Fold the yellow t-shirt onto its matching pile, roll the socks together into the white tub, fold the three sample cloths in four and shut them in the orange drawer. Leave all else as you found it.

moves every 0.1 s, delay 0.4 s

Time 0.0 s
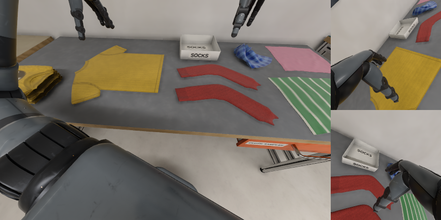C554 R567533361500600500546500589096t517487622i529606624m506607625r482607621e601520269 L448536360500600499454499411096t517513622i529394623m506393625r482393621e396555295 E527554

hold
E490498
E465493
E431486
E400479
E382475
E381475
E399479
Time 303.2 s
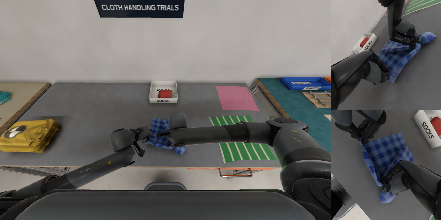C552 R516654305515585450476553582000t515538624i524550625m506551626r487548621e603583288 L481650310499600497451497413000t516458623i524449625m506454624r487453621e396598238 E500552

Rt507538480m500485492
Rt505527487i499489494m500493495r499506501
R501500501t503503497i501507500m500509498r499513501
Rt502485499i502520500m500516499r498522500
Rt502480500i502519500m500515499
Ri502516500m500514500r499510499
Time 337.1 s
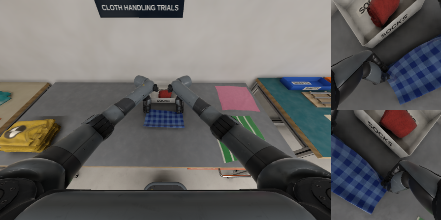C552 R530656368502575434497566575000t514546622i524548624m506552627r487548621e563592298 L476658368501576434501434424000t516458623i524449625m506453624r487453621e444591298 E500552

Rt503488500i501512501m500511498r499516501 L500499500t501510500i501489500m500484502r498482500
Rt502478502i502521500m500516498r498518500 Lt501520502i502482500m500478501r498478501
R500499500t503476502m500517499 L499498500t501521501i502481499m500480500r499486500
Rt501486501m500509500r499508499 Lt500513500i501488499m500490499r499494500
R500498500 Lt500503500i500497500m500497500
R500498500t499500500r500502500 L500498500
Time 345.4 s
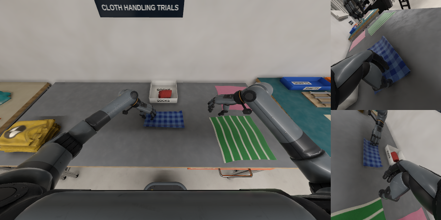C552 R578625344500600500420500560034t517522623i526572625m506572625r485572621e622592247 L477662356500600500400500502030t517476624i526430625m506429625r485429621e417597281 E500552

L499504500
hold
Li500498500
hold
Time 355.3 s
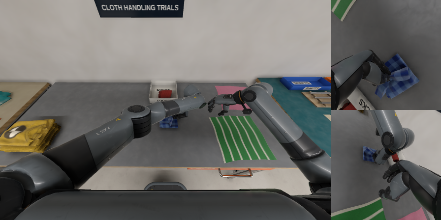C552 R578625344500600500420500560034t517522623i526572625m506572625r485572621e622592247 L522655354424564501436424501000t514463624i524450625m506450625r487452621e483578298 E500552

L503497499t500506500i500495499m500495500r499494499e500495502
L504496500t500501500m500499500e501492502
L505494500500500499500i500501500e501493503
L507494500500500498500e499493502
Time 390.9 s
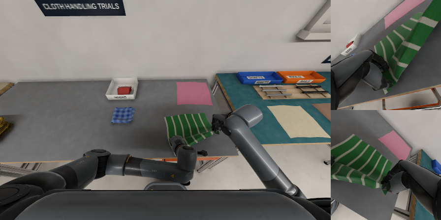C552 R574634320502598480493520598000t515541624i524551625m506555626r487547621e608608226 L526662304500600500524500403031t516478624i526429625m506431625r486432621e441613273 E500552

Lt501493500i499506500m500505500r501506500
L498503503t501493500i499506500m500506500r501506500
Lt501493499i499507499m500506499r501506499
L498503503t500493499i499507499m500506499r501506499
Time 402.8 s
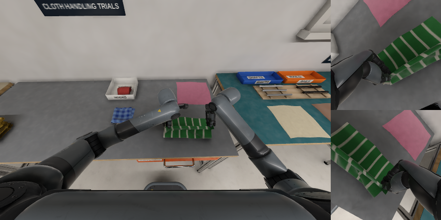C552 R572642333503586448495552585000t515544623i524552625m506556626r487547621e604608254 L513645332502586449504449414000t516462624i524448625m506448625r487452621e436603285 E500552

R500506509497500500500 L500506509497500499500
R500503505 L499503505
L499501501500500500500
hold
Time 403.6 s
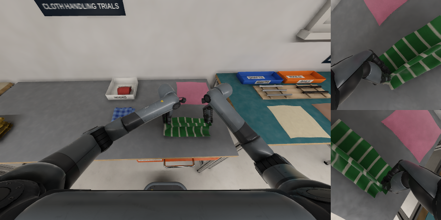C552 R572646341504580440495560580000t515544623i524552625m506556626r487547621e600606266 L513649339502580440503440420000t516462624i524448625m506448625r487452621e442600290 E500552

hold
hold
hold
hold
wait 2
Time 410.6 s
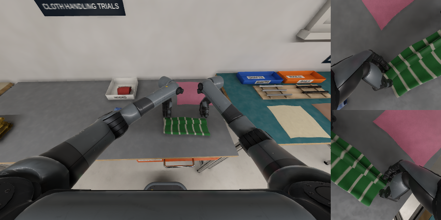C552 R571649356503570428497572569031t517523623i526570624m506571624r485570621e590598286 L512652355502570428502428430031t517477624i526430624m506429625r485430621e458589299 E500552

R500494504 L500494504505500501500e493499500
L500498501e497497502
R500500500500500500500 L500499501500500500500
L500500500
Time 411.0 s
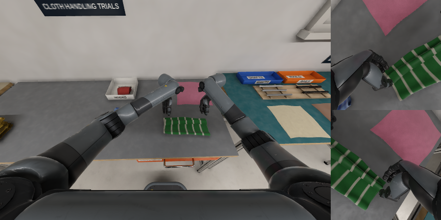C552 R571646359503577436497564577031t517523623i526570624m506571624r485570621e592598284 L512648358502577436501436423031t517477624i526430624m506429625r485430621e455589299 E500552

R500500499501500500500t500502500i500499500m500498500r500498500 L500500499501500500500t500496500i500501501m500504500r500504500
R499500497504500500500t500504500i499493500m500495500r500496500 L500500497504500500500t500494500i499507501m500506500r501506500
R498499495507500501500i499491500r500496500 L501499495507501500500t500494500i500504500m500506500
R497499493509500501500t500503500i500496500m500495500r500496500 L502499493509501500500t500495500i499507500m500506500r500505500
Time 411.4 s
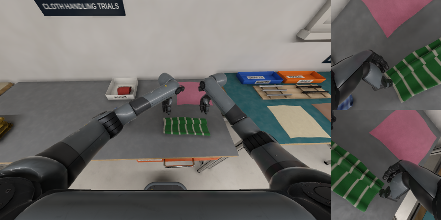C552 R571645360503579438497562579031t517523623i526570624m506571624r485570621e592598283 L512648359501579438502438421031t517477624i526430624m506429625r485430621e453589300 E500552

R496500491510499500500t500503500i500497500m500495500r500496500 L503499491511501500500t500498499i500503499m500502499
R496501490512499500500r500496500 L503500490512501500500t500492498i499507499m500503499
R496501489513500501500t500503500 L503500489513501500500t500499500i500502500
R496501488514499501500t500503500 L504500489514502500500t500494499i500504499m500503500
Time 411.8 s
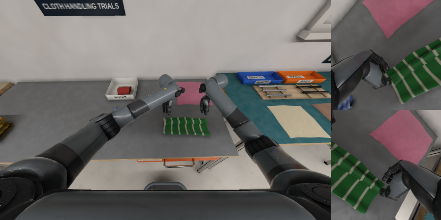C552 R571645359502583444497556583022t517527623i525563624m506566624r486566621e594600280 L513647357501583444501444417019t517471624i525435625m506435625r486435621e450591298 E500552

R495502487514499501500t500502500i500499500m500499500 L504501488514502500500t500502501i500498500m500500501
R495504487514499501500t501509498i500494499m500497499 L504502487514502499500m500499500
R495506486515499501500t500500501i500500501m500499500 L503505487514502499500
R494509486514499501500t500506498i500497499m500499499 L503509487514502500500
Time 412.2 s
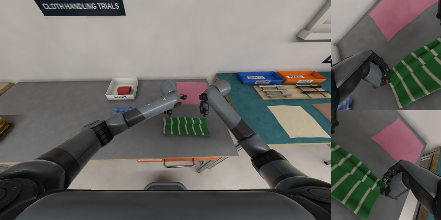C552 R569645355502592461496540592016t517530623i525562624m506562624r486562621e598605269 L514648354500592461500461408010t517466623i525440625m506439624r486438621e443596294 E500552

R494512487513498501500t499497501i500503500m500502500 L504512488514502500500
R495515488512498501500i500502500m500502501 L504514488513502499500
R496516488512499501500 L503515489511502499500
R496514489510499501500 L502515491509502499500
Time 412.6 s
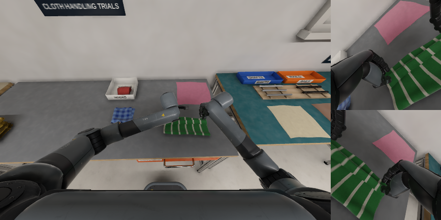C552 R567647350501598482494518598009t517534623i525560625m506560624r486562621e602610254 L516649349500598481496481402012t517467624i525438624m506439624r486438621e437600288 E500552

R496512491508499501500 L502513492508502499500e495504493
R498507495 L501508495505501500500
hold
hold
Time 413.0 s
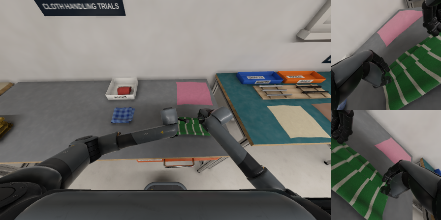C552 R565654345500600500491500600013t516532623i525561624m506562625r486562621e602612240 L517655345500600499493500400013t517468624i525438624m506438624r486438621e433605282 E500552

R500500501500500500500
R500500500 L500500500
R500502498501500500500 L500502499
R500505497 L500504497501499500500
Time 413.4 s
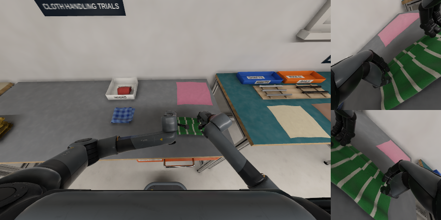C552 R564656344500600505491495599013t516532623i525561624m506562625r486562621e601613234 L518658343501600506491506401013t517468624i525438624m506438624r486438621e432606281 E500552

R500506498501500500500 L500506497
R500506498501500500500 L500506497501500500500
R500504498501500500500
hold
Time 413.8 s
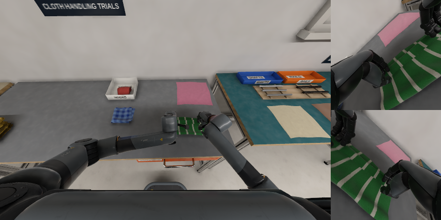C552 R564657344500600506491494599013t516532623i525561624m506562625r486562621e601613233 L518658343501600505492506401013t517468624i525438624m506438624r486438621e432606280 E500552

hold
R500500500
L500500500
R500501500 L500501500
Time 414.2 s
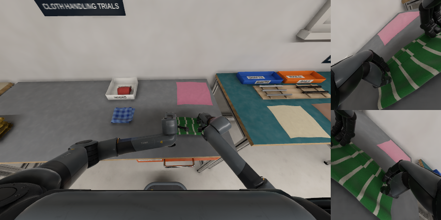C552 R564659343500600507491493599013t516532623i525561624m506562625r486562621e600614232 L518660342501600507492507401013t517468624i525438624m506438624r486438621e432607279 E500552

R500503500 L500503500
R500504500 L500504500
R500503500 L500503500
R500503500 L500503500
R500503500 L500503500
L500503500
Rt501500500 L500503500
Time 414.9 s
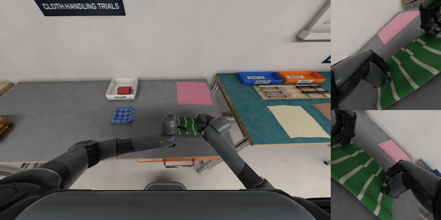C552 R564660343500600507491493599013t516532623i525561624m506562625r486562621e600614231 L518661342501600507492507401013t517468624i525438624m506438624r486438621e432607279 E500552

R500502500
Rt501499500 Lt500501500
hold
Rt501499501
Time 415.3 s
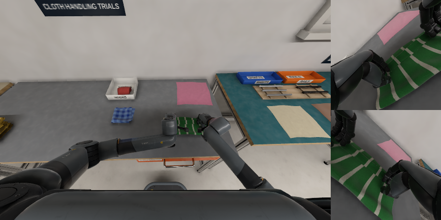C552 R564660343500600507491493599013t516532623i525561624m506562625r486562621e600614232 L518662342501600507492507401012t517467623i525438624m506438624r486438621e432607279 E500552

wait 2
Lt500502500
hold
Rt501496500i500502500m500502500r500502500 Lt500506501i500497500m500496500r500496500
R499502502t501489500i501508500m500507500r499508500 L500502502t500513501i501491500m500491500r499491500
R499502503t501482499i501513500m500513499r499511500 L500502503t500521500i501485500m500486500r499487500
R500502503t501475499i502516500m500515500r499512501 L500502503t500527499i502483500m500484500r499484500
R500502503t501471498i502517500m500517500r499514501 L500502502t501531498i502483500m500481500r499484500
R500502503t500469497i502518500m500518500r499515501 L500502502t501533496i502483500m500481500r498480499
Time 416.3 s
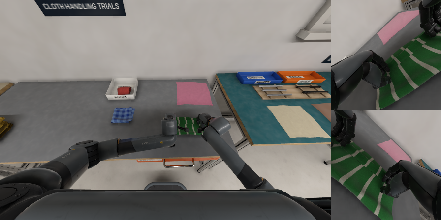C552 R564660343500600507491493599015t517532624i525562624m506563625r486563621e600614232 L518662342501600507492507401015t517469623i525437624m506436624r486436621e432607279 E500552

R500503502t500470495i502518500m500518500r498517500 L500502503t501531494i501484500m500483500r498483499
R500502502t500479496r499515499 L500502503t501520495i501490500m500490500
R500501503t500489497r499510499 L501500503t500509498
R499500504t499498500 L501499503t499492504r500499500
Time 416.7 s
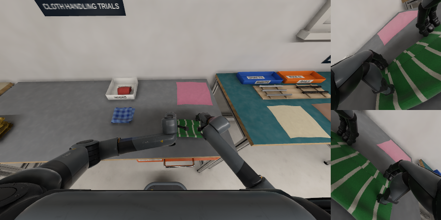C552 R564660345500600507491493599062t518504623i527582625m506582625r485580622e599614233 L518662344501600507492507401065t517497623i527416625m506415624r484416622e433607280 E500552

R499500503t499512504m500501500 L500500504t499484505
R500501503t499516505 L500502504t499484505
R500502503t499515504 L500503503t500487503
R500503504t500512503 L499503503t500489502
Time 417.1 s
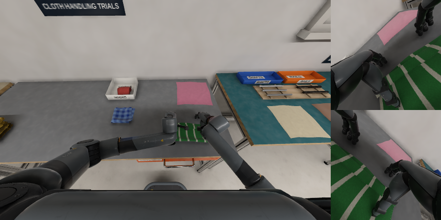C552 R564661346500600507491493599096t518479618i528597625m506597625r483597621e599614234 L518662345501600507492507401096t518522618i528403625m506402624r483403621e433607280 E500552

R500503504t500511502 L499503504t501489502
R500503504t501510502 L499503505
R500503504t501509501 L499503505t501493501
R500503504t501508501 L499502505t501494501
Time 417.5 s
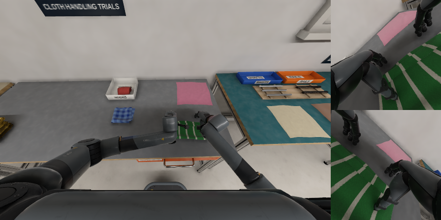C552 R564660347500600507491493599091t516490622i528597625m506597625r483597621e599614236 L519662346501600506492506401089t516508623i528403625m506402624r483402621e434607281 E500552

R500503504 L500502504
R500502504 L500502504
R500502503t501504501 L500502504t501497501
R500502503t501502501 L500502504t501498501
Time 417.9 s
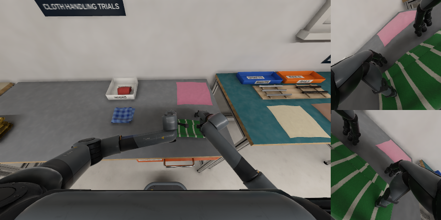C552 R564660349500600507491493599084t516497624i528597625m506597625r483597621e599615238 L519662348501600506492506401083t516502624i528403625m506402624r483402621e435606282 E500552

R500502504 L500502504t501499501
R500502504t501501500 L500502504
R499502504t501501500 L500502504t501499500
R499502504 L500502504
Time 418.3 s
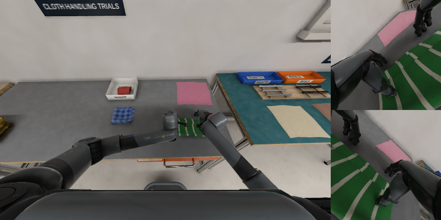C552 R564660350500600507491493599082t517499624i528597625m506597625r483597621e599615239 L519662349501600506492506401082t517501624i528403625m506402624r483402621e435606282 E500552

R500502503t501501500 L500502504t501499500
Rt501500500
hold
Rt500501500
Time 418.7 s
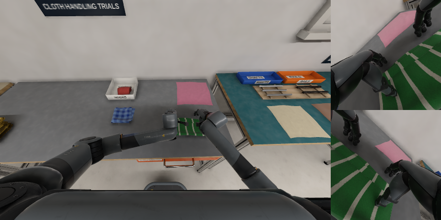C552 R563660352500600507491493599083t517498624i528597625m506597625r483597621e598615240 L519662350501600506492506401084t517503624i528403625m506402624r483402621e436606282 E500552

Lt500499500
Rt500500501
hold
L500501500t500499500
R500499499 L500498499
R500495498t500500499 L500494498
R501492498 L499491498t499500500
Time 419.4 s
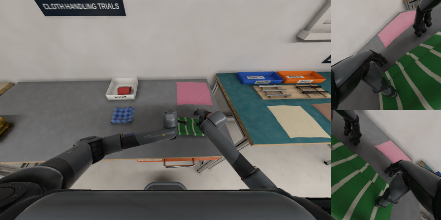C552 R563660352500600507490493599084t517497624i528597625m506597625r483597621e598615240 L519662351501600507492507401084t517504624i528403625m506402624r483402621e436605283 E500552

R501491498t499499499 L499491498t500501500
R500494499 L500494498t500501500
Rt500499500
hold
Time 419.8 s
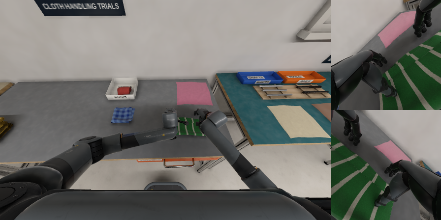C552 R563659351500600507491493599084t517497624i528597625m506597625r483597621e598615240 L519661350501600507492507401084t517503624i528403625m506402624r483402621e435605282 E500552

hold
R500499498499500500500t500506500i499494500m500495500r501494500 L500499498499499500500t500495500i499506500m500506500r501507500
R500497495498501500500t500511500i499489500m500489500r501489500 L500498496498499500500t500489500i499511500m500512500r501512500
R501497494497501500500t500511500i499488500m500488500r501488500 L500498495498499500500t500489500i499512500m500512500r501513500
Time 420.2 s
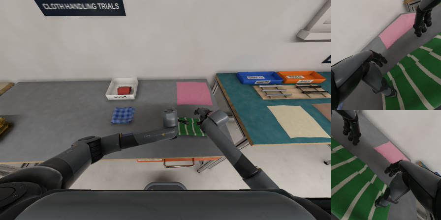C552 R563656351500600507491493599085t517496624i528597625m506597625r483597621e599614240 L519658350501600507492507401085t517504624i528403625m506402624r483402621e435605283 E500552

R501498494497501500500t500511500i499488500m500488500r501488500 L499498495498500500500t500489500i499512500m500512500r501513500
R501498495t500511500i499488500m500488500r501488500 L500499496498500500500t500489500i499512500m500512500r501512500
R501499495499501500500t500510500i499489500m500488500r501489500 L499499496498499500500t500490500i499511500m500512500r501510500
R501499495t500509500i500495500m500495500r500495500 L500499495t500491500i500505500m500505500r500505500
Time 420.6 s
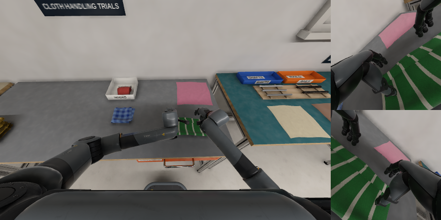C552 R563656350500600506491494599074t517502624i528591625m506592625r483592621e599614239 L519658349501600505493505400073t517499624i528409625m506408624r483409621e435605282 E500552

R500499495499500500500t500502500i500496500m500496500r500496500 L500499496t500498500i500504500m500503500r500503500
R500500495t500503500i500498500r500498500 L500500496t500497500
R501501495i500497500 L499501495i500502500
R501501495t500510498i500494499m500496499 L499501495t500492498i500505499m500503499
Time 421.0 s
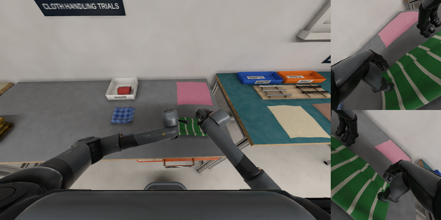C552 R564655348500600503492497600045t517515624i526576625m506577625r485576621e600614238 L519657347501600502494502400044t517485624i526424625m506424624r485424621e435606282 E500552

R501501495t500501500i500501500m500500499 L499501495t500498500i500499500m500501500
R500502495i500502500m500501500 L500502495i500499500
R500502496 L500502496
R500502497 L500502497t500501500i500499500
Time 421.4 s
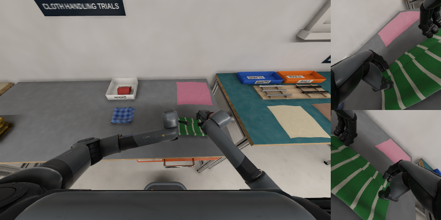C552 R564655346499600502492498600037t517520624i526572625m506573625r485573621e600614237 L518657345501600502494502400037t517481624i526428625m506427624r485427621e434606281 E500552

R500503497 L500502498
R500504498 L500503499
R500504500 L500504500
R500505500 L500505501
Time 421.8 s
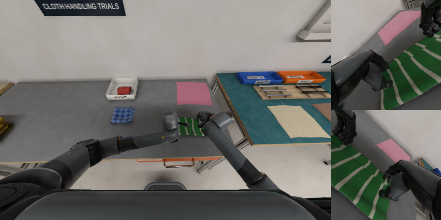C552 R564656344500600502492498600035t517521624i526572625m506573624r485573621e600614235 L518658343501600502494502400034t517478624i526428625m506428624r485427621e434607280 E500552

R500505500 L500505500
L500503500
R500501500
hold
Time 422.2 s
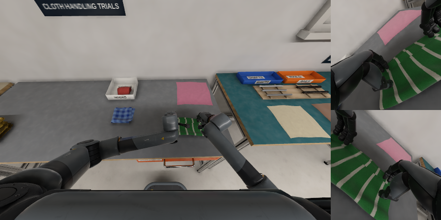C552 R564657343500600502492498600035t517521624i526572625m506573625r485573621e600614234 L518659343501600502494502400035t517479624i526427625m506428624r485427621e434607280 E500552

hold
L499501500
R500502500 L499503500
R500505500 L500505500
R500507500 L500506500
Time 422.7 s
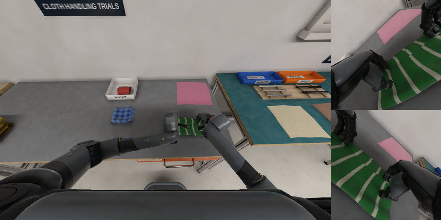C552 R564659343500600502492498600035t517521624i526572625m506573625r485573621e600614234 L518660343501600502494502400035t517479624i526427625m506428624r485427621e434607279 E500552

R500506500 L500507500
R500507500 L500507500
R500508500 L500508500
R501507500 L500507500499500501500
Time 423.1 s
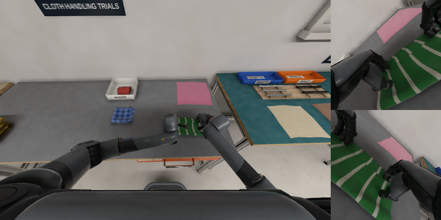C552 R564660343499600502492498600035t517521624i526572625m506573625r485573621e599614234 L518662343501600502494502400035t517479624i526427625m506428624r485427621e434608279 E500552

R501506500 Lm500499500
L500506500i500501500
Lt501501500
L499505500t501501501
